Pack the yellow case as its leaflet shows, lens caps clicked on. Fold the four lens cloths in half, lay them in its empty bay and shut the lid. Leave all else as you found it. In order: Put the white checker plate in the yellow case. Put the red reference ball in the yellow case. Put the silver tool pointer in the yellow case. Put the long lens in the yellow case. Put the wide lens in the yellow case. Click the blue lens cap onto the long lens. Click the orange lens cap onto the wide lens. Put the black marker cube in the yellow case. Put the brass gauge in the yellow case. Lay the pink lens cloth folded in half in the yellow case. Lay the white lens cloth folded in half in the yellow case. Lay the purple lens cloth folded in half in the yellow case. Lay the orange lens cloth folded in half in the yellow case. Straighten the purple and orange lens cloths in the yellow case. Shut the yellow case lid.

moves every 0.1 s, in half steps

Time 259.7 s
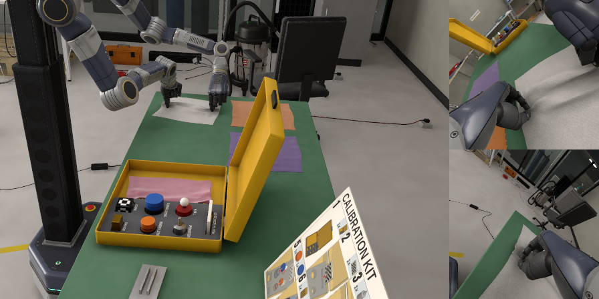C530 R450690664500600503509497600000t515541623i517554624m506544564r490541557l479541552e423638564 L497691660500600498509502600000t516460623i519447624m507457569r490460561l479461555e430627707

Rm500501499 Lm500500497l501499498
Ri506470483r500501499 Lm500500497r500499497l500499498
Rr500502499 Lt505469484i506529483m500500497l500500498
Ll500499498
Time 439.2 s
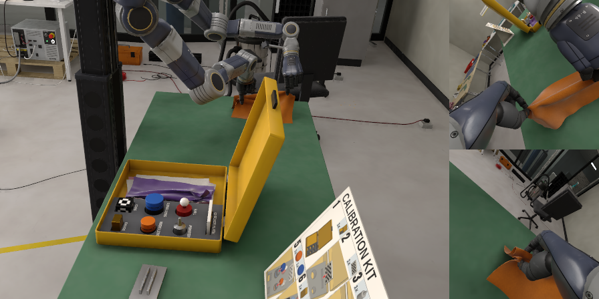C530 R526681661507600501506499600000t515540622i516555624m507545563r490543556l478541551e490629564 L571667658511599499506501600000t514455622i517446624m507455563r490457556l478458551e495617699

L497498497
hold
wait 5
R496494499 L497494497
R496490499 L497488497
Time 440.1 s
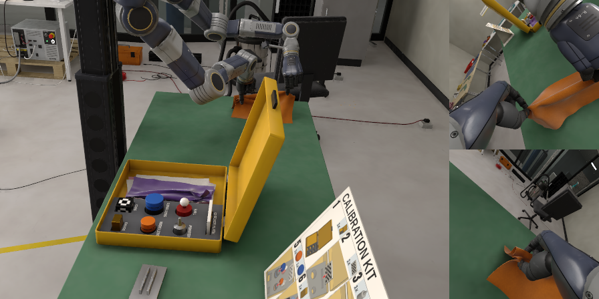C530 R525680661507600501506499600000t515540622i516555624m507545563r490543556l478541551e490629564 L570667658511599499506501600000t514455622i517446624m507455563r490457556l478458551e495617699

R496482496 L496480499
R493472493e508494491 L494472497
R490466490e510494487 L491468492
R488466486 L488466486
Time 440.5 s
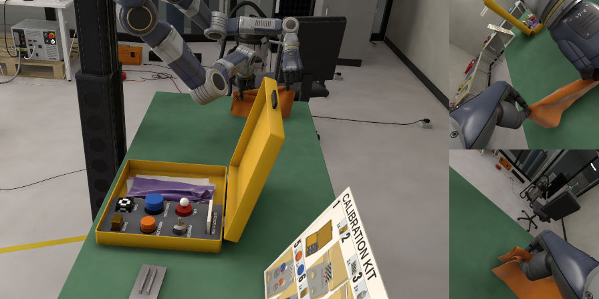C530 R525676661508600501506499600000t515540622i516555624m507545563r490543556l478541551e492628562 L570662658511599499506501600000t514455622i517446624m507455563r490457556l478458551e495616700

R482470481 L484470479
R478474474 L482476475500500503500
R477480470 L481482471
R478484468500500503500 L479484467
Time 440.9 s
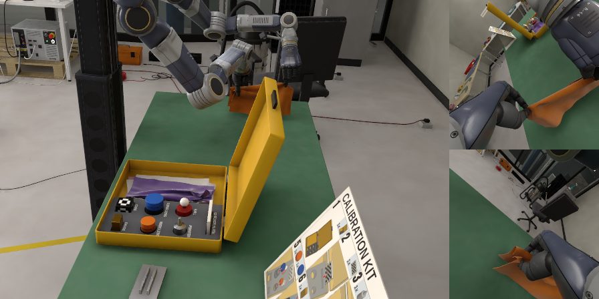C530 R521669655508600501506499600000t515540622i516555624m507545563r490543556l478541551e490630557 L566656652510600499506501600000t514455622i517446624m507455563r490457556l478458551e494616701

R478488468 L478488468499500501500
R476490467 L478490468e499500501
R476490467 L478490468500500503500
R476490467 L478490468
